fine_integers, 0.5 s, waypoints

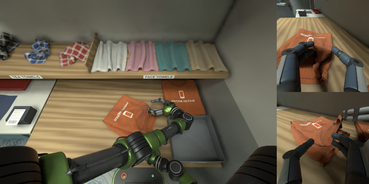R 324 -37 91, 91 34 -25, 39 -91 17, 46, tips 0 -32 145, 12 31 147, -12 31 146. L 521 -89 123, 34 89 -31, 93 -36 -3, 46, tips 0 32 145, 12 -31 146, -12 -31 147. Base. Head 0 54. Camera 104 -2 864, 58 0 -81, 0 -100 0
32410,-3720,9102,-23154,-6298,-18483,4617,0,-3216,14544,1152,3102,14663,-1152,3120,14648,52095,-8897,12349,-17460,-11724,-12462,4625,0,3234,14526,1152,-3098,14647,-1152,-3104,14652,0,0,0,-9,9507

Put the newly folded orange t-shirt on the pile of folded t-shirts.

29342,-7175,10445,-24618,-7678,-17488,4652,0,-3212,14504,1151,3139,14669,-1151,3094,14647,49165,-14947,12851,-19926,-13116,-9864,4657,0,3261,14504,1152,-3162,14728,-1152,-3132,14730,4,8,1,3,9507
